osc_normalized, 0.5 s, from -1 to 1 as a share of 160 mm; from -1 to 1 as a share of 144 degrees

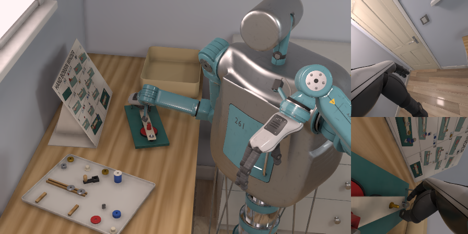R 40 -642 51, -62 -20 -76, 31 -95 0, 18, tips 15 24 125, 15 70 125, 6 43 74. L 426 267 504, 0 0 -100, -100 0 0, 96, tips 15 12 123, 21 -106 124, 4 -106 125. Base. Camera 1133 766 1188, -56 -62 -55, -76 65 5

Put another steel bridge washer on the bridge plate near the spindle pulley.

[0.000, 0.000, 0.000, 0.000, 0.000, 0.000, 0.84, 0.001, 0.040, 0.003, 0.005, -0.047, 0.000, 0.000, 0.000, 0.000, 0.000, 0.000, 0.000, 0.000, 0.000, 0.000, -1.00, 0.000, 0.000, 0.000, 0.000, 0.000, 0.000, 0.000, 0.000, 0.000, 0.000, 0.000, 0.000]
